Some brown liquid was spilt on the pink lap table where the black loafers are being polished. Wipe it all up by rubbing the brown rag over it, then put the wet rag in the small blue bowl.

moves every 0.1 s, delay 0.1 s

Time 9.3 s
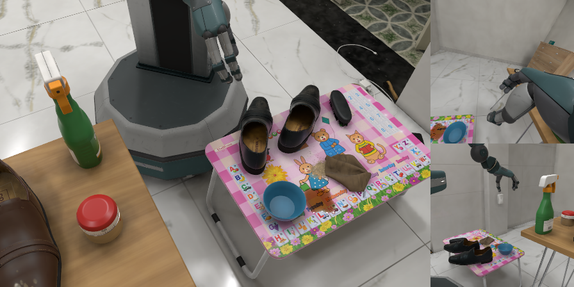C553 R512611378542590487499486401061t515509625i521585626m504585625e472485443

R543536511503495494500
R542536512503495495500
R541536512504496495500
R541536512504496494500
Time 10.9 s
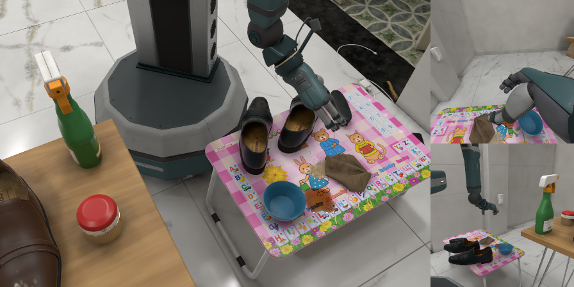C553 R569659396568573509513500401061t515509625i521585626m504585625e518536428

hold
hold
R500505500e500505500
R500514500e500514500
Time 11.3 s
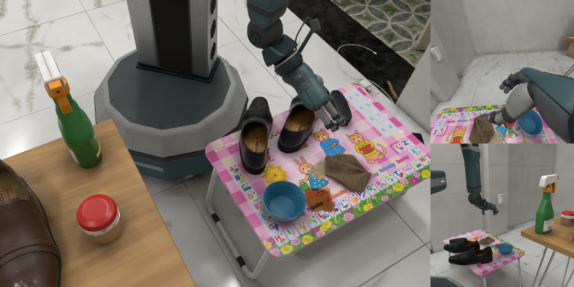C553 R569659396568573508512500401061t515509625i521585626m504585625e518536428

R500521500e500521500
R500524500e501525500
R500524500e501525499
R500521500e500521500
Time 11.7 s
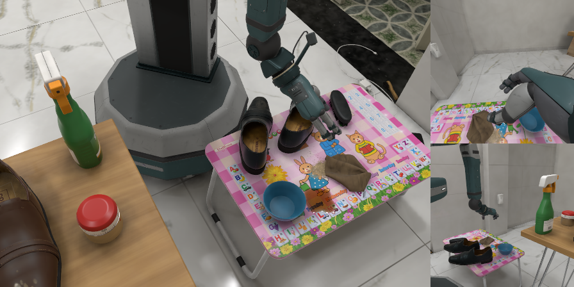C553 R569669396568573509513500401061t515509625i521585626m504585625e518544428

R500517500e499517501
R500511500e499511501
hold
hold
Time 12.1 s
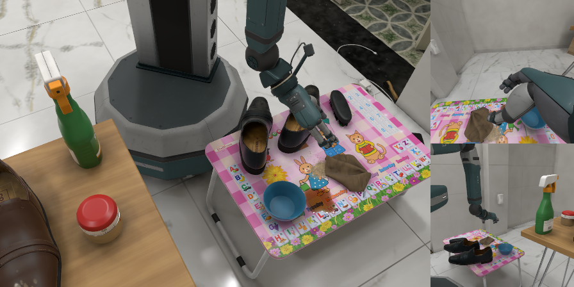C553 R569675396568573509513500401061t515509625i521585626m504585625e518552428

hold
hold
hold
R506510501500499500500
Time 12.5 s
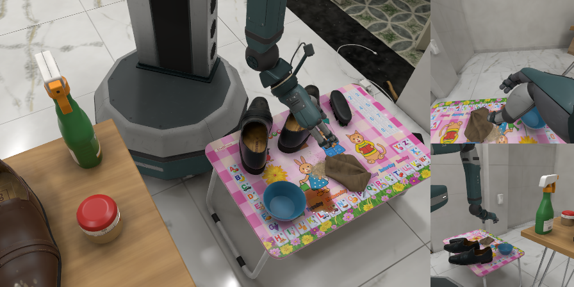C553 R569675396568573509513500401061t515509625i521585626m504585625e518552428

R513521503500498500500
R520531505500497500500
R524537506500496500500
R525539506500496500500
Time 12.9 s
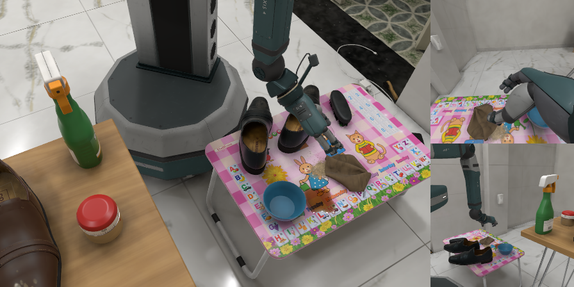C553 R576686398567573511516500401061t515509625i521585626m504585625e521560429

R524537505500496500500
R519529504500497500500
R512520502
R506510501500499500500
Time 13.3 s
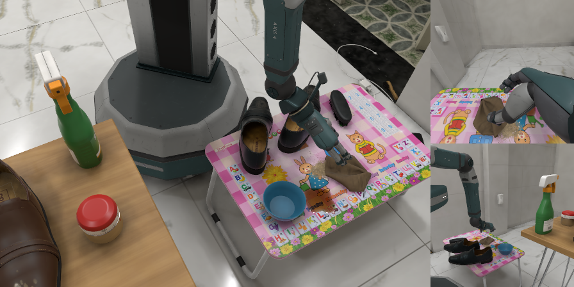C553 R585700400566573515521500402061t515509625i521585626m504585625e525577432

hold
hold
hold
hold
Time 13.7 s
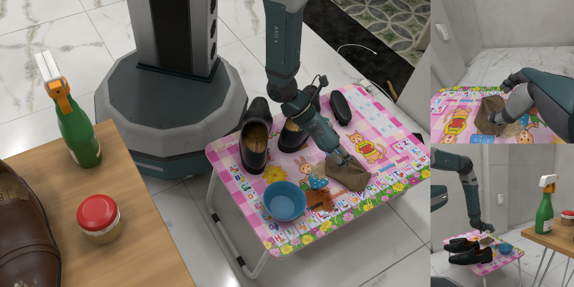C553 R586702401566573515522500402061t515509625i521585626m504585625e525580432

R507509498499498501500
R514520497498497503500
R518529496498496504500
R519532496498496503500
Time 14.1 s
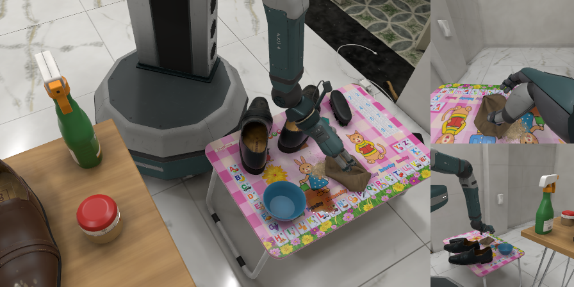C553 R590708400564575516525499403061t515509625i521585626m504585625e525584433

R515531498498497502500
R509526499499498501500
R504516499
R501506499
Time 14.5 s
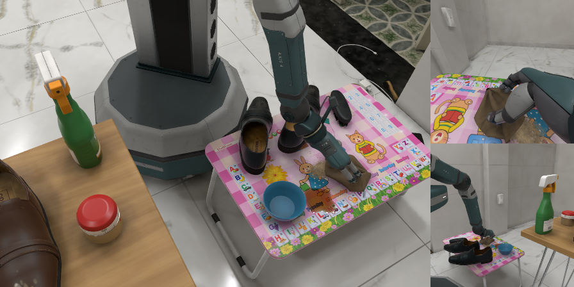C553 R596720399561577517529498404061t515509625i521585626m504585625e524600436

R500501500
hold
hold
hold
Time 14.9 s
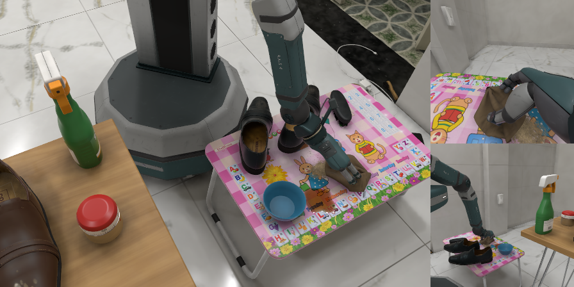C553 R596721399561577517529498404061t515509625i521585626m504585625e523602437

R500502499e500501500
R500506500e501506499
R500510500e501509500
R500508500
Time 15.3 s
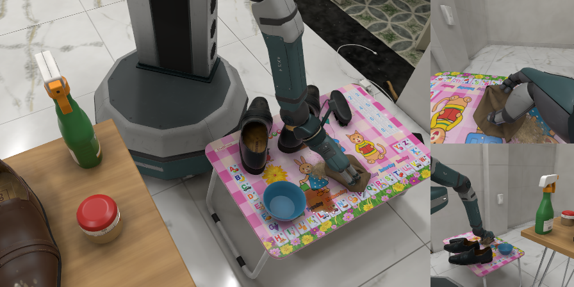C553 R596723399561577517529498404061t515509625i521585626m504585625e523603437

hold
hold
hold
hold
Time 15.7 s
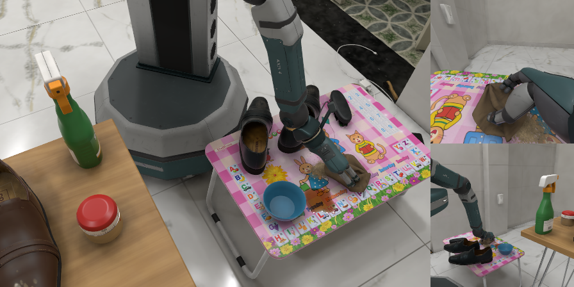C553 R596724399561577517529498404061t515509625i521585626m504585625e523605437

hold
hold
hold
hold
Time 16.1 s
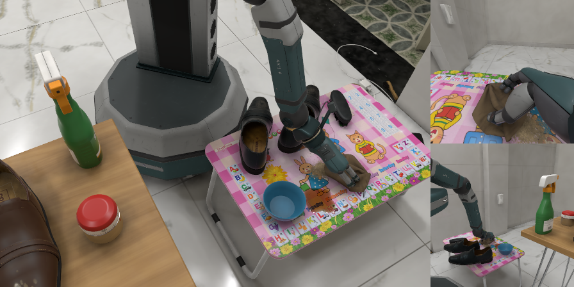C553 R596724399561577517529498404061t515509625i521585626m504585625e523605437

hold
hold
Rm499501500
hold
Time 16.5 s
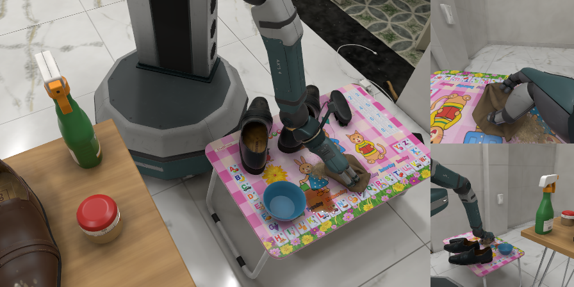C553 R596724399561577517529498404061t515509625i521585626m504585625e523606437

hold
hold
hold
hold
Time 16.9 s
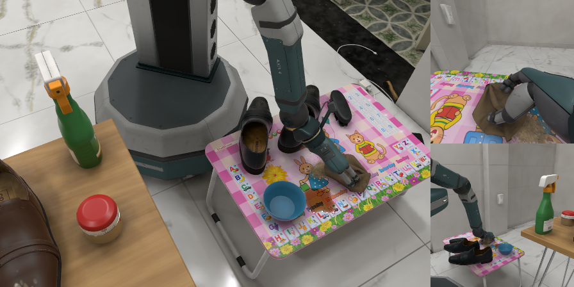C553 R596724399561577517529498404062t515509625i521585626m504585625e523606437

hold
hold
hold
hold
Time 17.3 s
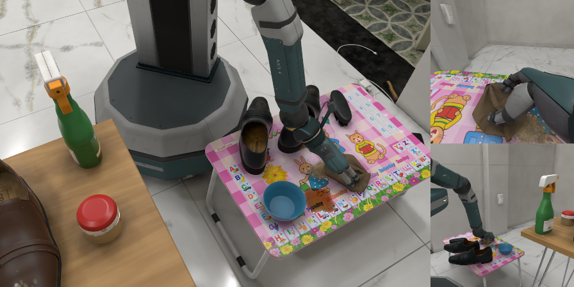C553 R596724399561577517529498404062t515509625i521585626m504585625e523606437

hold
hold
hold
hold
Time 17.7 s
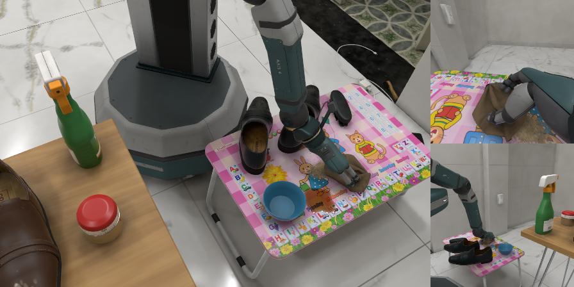C553 R596724399561577517529498404062t515509625i521585626m504585625e523606437

hold
hold
hold
hold
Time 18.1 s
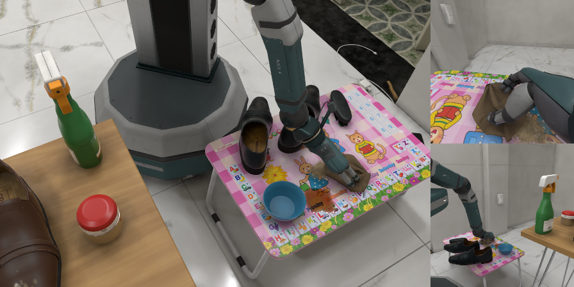C553 R596724399561577517529498404062t515509625i521585626m504585625e523606437

hold
Rt501504500i500495500m500495500
hold
hold
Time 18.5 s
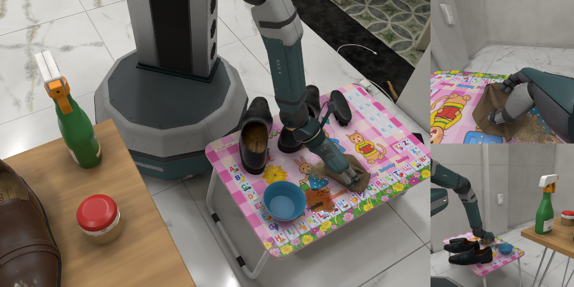C553 R596724399561577517529498404058t515510625i521583626m504584625e523606437

R500501500t500504500i500495500m500495500
Ri500495500m500495500
Rt500504500i500495500m500495500
Rt500504500i500495500m500495500
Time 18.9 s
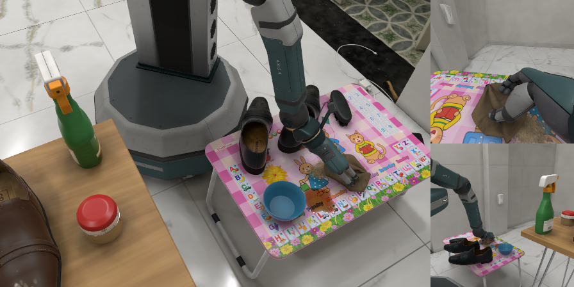C553 R596724399561577517529498404049t515515625i521577626m505579625e523606437

Rt500504500i500494500m500495500
Rt500504500i500494500m499495500
Rt500504500i500494500m499495500
Rt500505500i500494500m499495500
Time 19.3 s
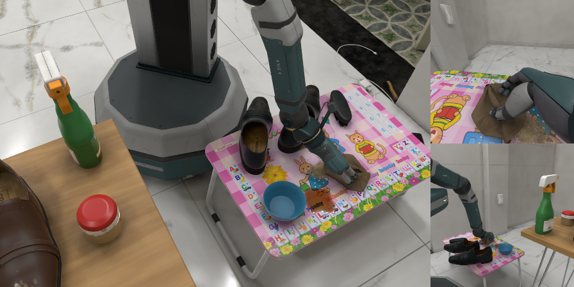C553 R596724399561577517529498404039t515519625i521570626m505575625e523606437

Rt500505500i500494500m500495500
Rt500505500i500494500m500495500
Rt500505500i500494500m500495500
Rt500506500i500494500m500495500
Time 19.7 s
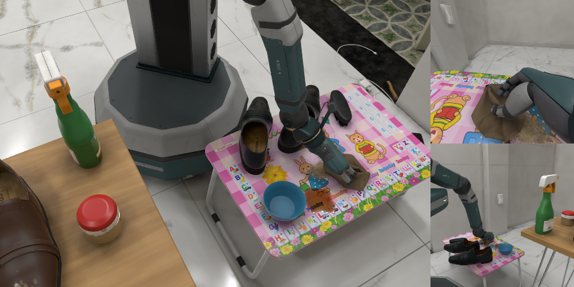C553 R596724399561577517529498404027t515525625i521563626m504570625e523606437

Rt500506500i500494500m500495500
Rt500506500i500494500m500495500
Rt500506500i500493500m500495500
Rt500506500i500493500m499495500
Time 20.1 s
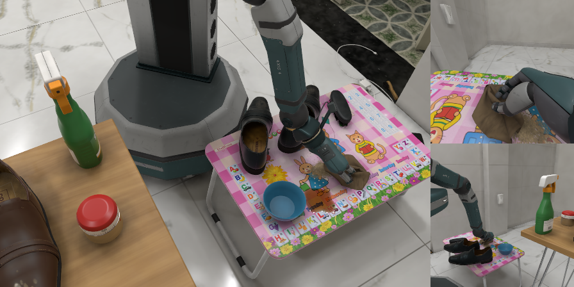C553 R596724399561577517529498404014t516532625i521556626m505565625e523606437

Rt500506500i500493499m499495500
Rt499506500i500494498m500495500
Rt499506500m500495500
Rt500508499m500495500
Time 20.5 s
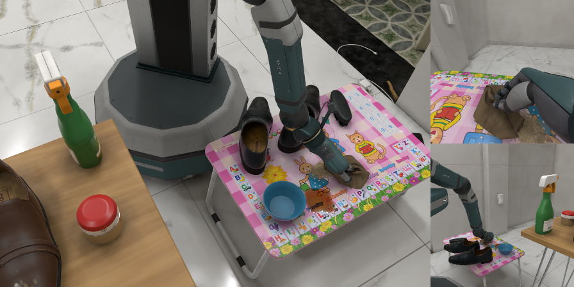C553 R596724399561577517529498404004t515536625i521550625m504560625e523606437

Rt501509499m500495500
Rt501504499i499499500m500495500
Rm500495500
Rm500495499
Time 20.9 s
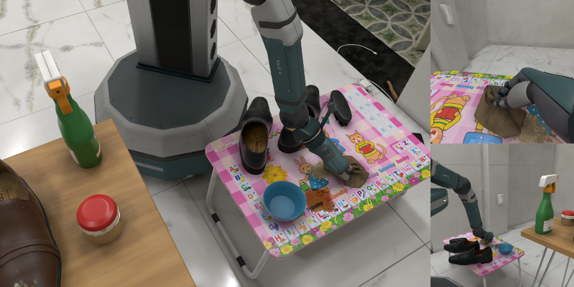C553 R596724399561577517529498404000t514539626i521552626m504555626e523606437

R499498501m500494500
R498488499m500495500
R497477496500501500500m500495500
R496471495t501511496i500492497m500498498
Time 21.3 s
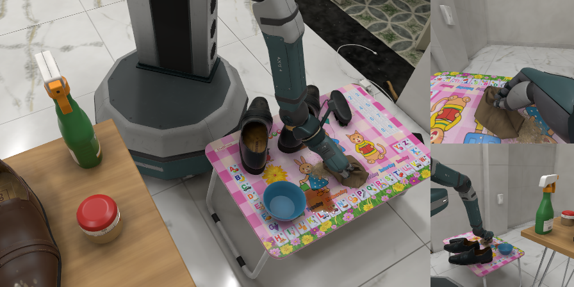C553 R595721399561577517529498404000t514538626i521552626m504550626e524603436

R494468494499501501500t502519494i499488496m500496497
R491467492498500502500t503525490i498484493m500494495
R488470488496499503500
R483476483494498505500m501494497
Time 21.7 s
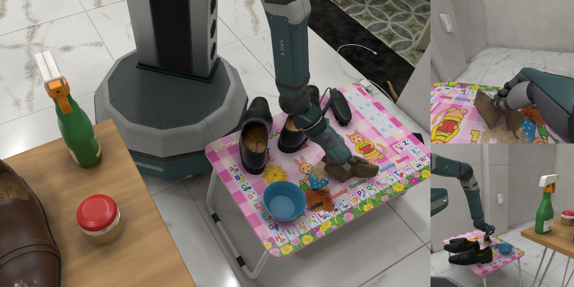C553 R592707395560579514528496404000t514539625i524548625m503549625e525588433

R479482479492497507500
R476488476490496508500i495491496
R476493476489496509500
R477495477490496509500
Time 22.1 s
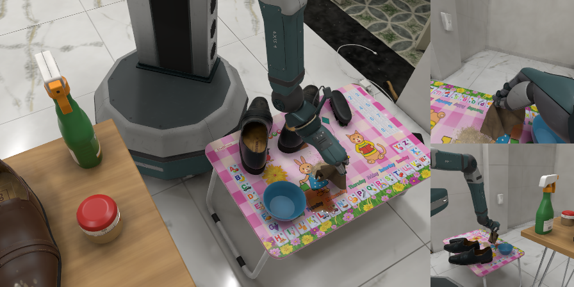C553 R582700385551586506534487407000t513541625i525546624m504550625e521578427

R480495479492496508500i495490495
R484497484494497506500
R490498490496498504500
R495498495
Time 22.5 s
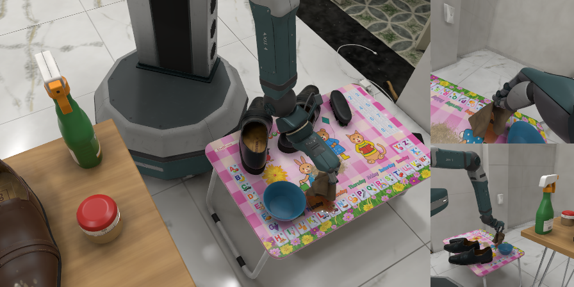C553 R574699377541591498540480411000t513541625i525545624m504550625e517575423

R498499498499500500500
hold
hold
hold
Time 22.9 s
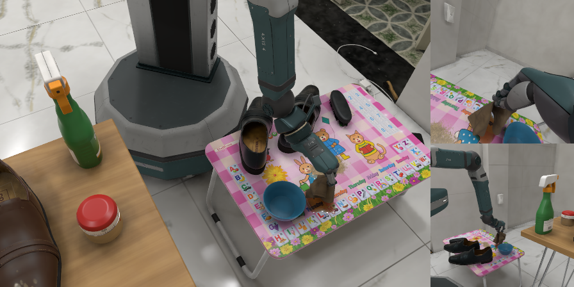C553 R573699376541591497541479411000t513541625i525545624m504550625e517575422

hold
hold
hold
hold
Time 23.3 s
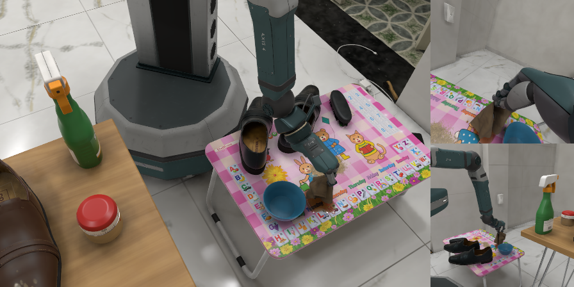C553 R573699376541591497541479411000t513541625i525545624m504550625e517575422

hold
R500501500
R500506500e500506500
R500514500e500514500
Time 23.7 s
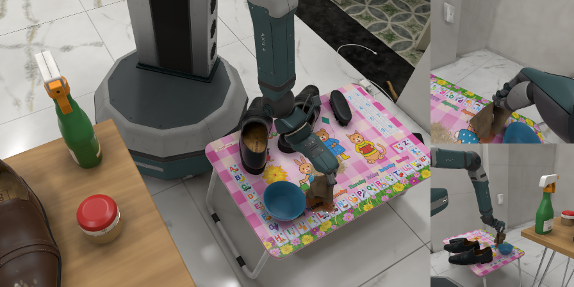C553 R574699376541591497541479411000t513541625i525545624m504550625e517575422

R500521500e500521500
R500524500e500523500
R499521500e500521500
R499515500e499515500
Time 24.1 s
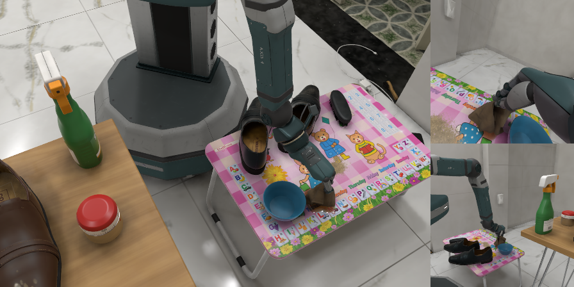C553 R574708376541591497541479411000t513541625i525545624m504550625e517583422

Re499506501
hold
hold
R500501500
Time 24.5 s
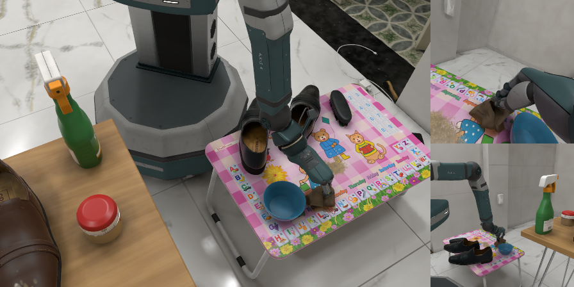C553 R573711376541591497541479411000t513541625i525545624m504550625e517587422

hold
hold
R500501500
R500512500
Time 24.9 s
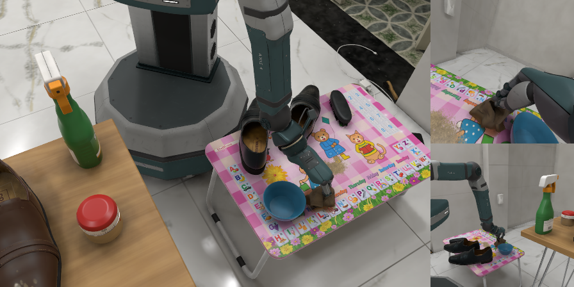C553 R573711376541591497541479411000t513541625i525545624m504550625e517587422

R500523500
R504529501
R508528499500499500500
R507518492
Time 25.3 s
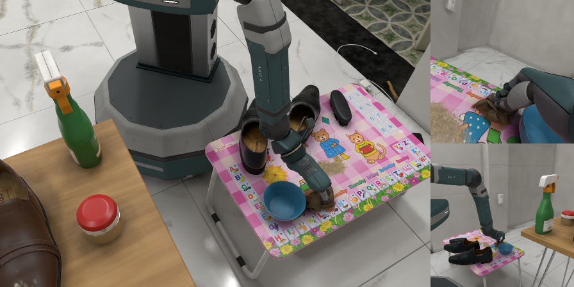C553 R575721376541591498541479411000t513541625i525545624m504550625e517596422

R503507486500501500500
R493502485500503500500
R484501488500504500500
R480501500
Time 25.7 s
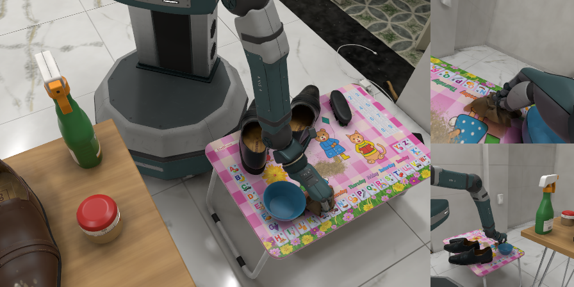C553 R575724371541591497539479410000t513541625i525545624m504550625e516602422

R481501512
R487500520500499500500
R494500522500498500500
R506501520500497500500
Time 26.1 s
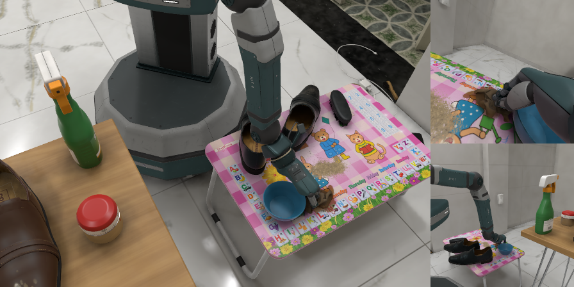C553 R568724376541591496538479410000t513541625i525545624m504550625e515599420

R516501515500496500500
R522500506500496500500
R523500496
R519500487
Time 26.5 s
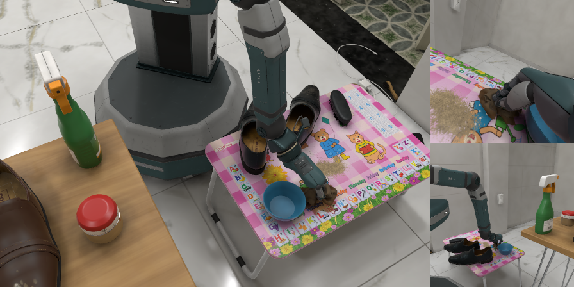C553 R575724381541591498543479412000t513541625i525545624m504550625e518599423

R512500481500501500500
R502500477500503500500
R493501478500504500500
R484501483500504500500
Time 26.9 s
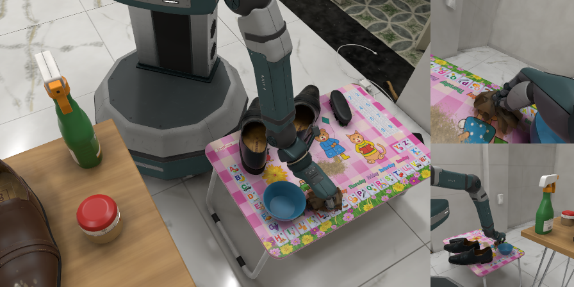C553 R578724373541591497541479411000t513541625i525545624m504550625e517603423

R479500490500504500500
R479500502
R482501513
R486500520500499500500
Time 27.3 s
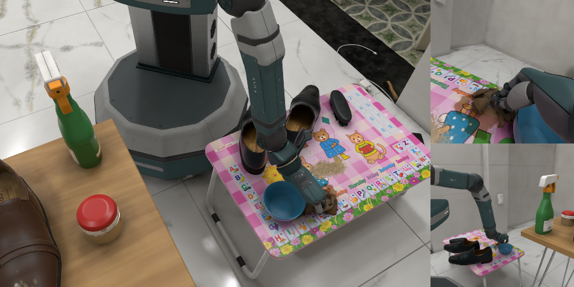C553 R570724371541591496537479410000t513541625i525545624m504550625e514602420

R491500523500498500500
R499501524500497500500
R508501522500496500500
R517500515500496500500
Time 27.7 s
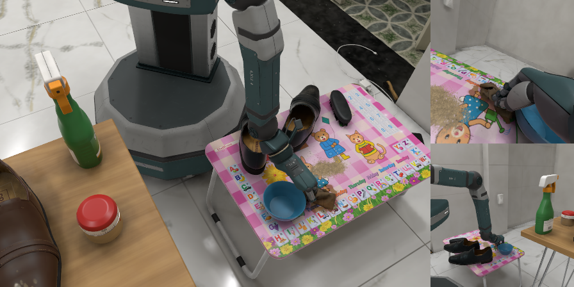C553 R568724380541591497540479411000t513541625i525545624m504550625e516598421

R523500507501496500500
R524500497
R522500489500499500500
R516500482
